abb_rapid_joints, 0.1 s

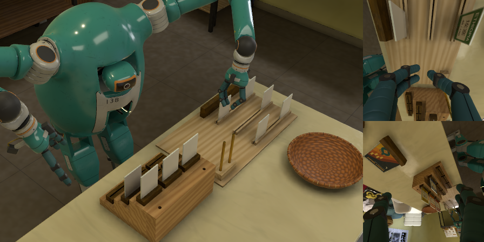R joints 71 120 -56 111 136 -69 -144, 379 -391 1094, 22 42 -88, -89 45 -1, 126, tips 0 -75 146, 12 74 147, -12 74 147. L joints 100 97 -100 120 -74 61 43, 379 322 924, 0 -20 -98, 99 10 -2, 14, tips 0 16 145, 12 -15 146, -12 -15 146. Torso joints 466. Base. Camera 1231 -852 2025, -52 56 -64, 70 71 5
T_ROB_R: MoveAbsJ [71.4,119.5,-55.5,110.7,136.1,-69.5,-144.1], vmax, fine, tool0;
T_ROB_R: g_MoveTo 126.1;
T_ROB_R: Set_thumb [0.0,-74.9,145.6];
T_ROB_R: Set_index [11.5,73.7,146.7];
T_ROB_R: Set_middle [-11.5,73.7,146.7];
T_ROB_L: MoveAbsJ [100.4,96.8,-100.5,120.2,-73.8,60.8,43.0], vmax, fine, tool0;
T_ROB_L: g_MoveTo 14.1;
T_ROB_L: Set_thumb [0.0,16.1,145.4];
T_ROB_L: Set_index [11.5,-15.1,146.2];
T_ROB_L: Set_middle [-11.5,-15.1,146.3];
Set_torso [466.3];
Set_base [0.0,0.0,0.0];

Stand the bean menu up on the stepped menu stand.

T_ROB_R: MoveAbsJ [71.4,119.5,-55.5,110.7,136.0,-69.5,-144.0], vmax, fine, tool0;
T_ROB_R: Set_index [11.5,73.6,146.8];
T_ROB_R: Set_middle [-11.5,73.6,146.8];
T_ROB_L: MoveAbsJ [97.0,101.2,-100.5,115.1,-71.4,61.6,32.0], vmax, fine, tool0;
T_ROB_L: g_MoveTo 14.3;
T_ROB_L: Set_thumb [0.0,16.3,145.5];
T_ROB_L: Set_index [11.5,-15.2,146.1];
T_ROB_L: Set_middle [-11.5,-15.2,146.3];
